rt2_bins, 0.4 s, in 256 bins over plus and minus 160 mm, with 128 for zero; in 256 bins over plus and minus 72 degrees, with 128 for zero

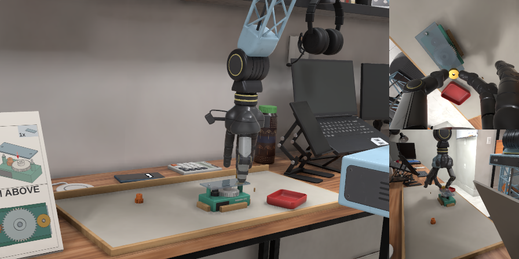R 607 -66 102, 1 -1 -100, 70 -71 1, 20, tips 0 -24 175, 30 100 174, 0 20 177, -30 98 175. Base. Camera -203 962 422, 68 -71 -16, -72 -70 5

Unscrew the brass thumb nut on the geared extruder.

0 129 129 128 128 128 211 246 128 128 128 128 126 129 128 128 128 128 127 129 128 128 128
